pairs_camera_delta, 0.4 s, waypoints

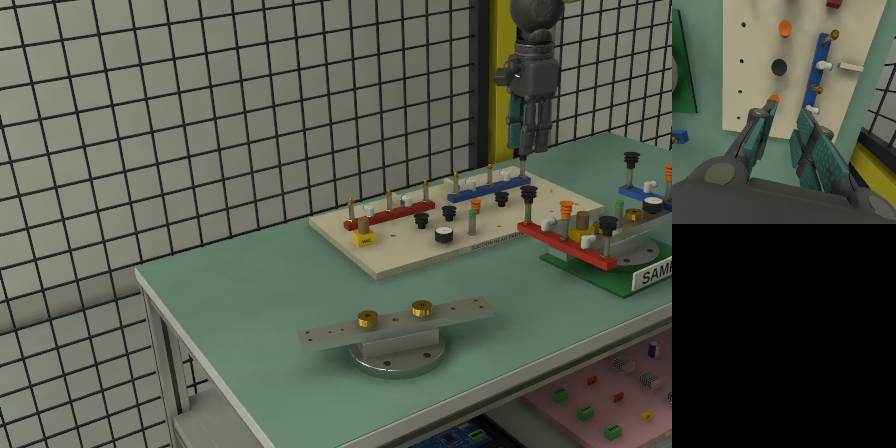R 339 -148 1389, 3 92 40, -33 -37 87, 29. Base. Camera 570, -7 -91 -41

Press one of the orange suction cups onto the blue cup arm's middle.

position x=-2 y=+36 z=-8 rotation rx=-0.2 ry=-6.3 rz=-4.9 | base forward=+0 left=+0 turn_left=+0.0
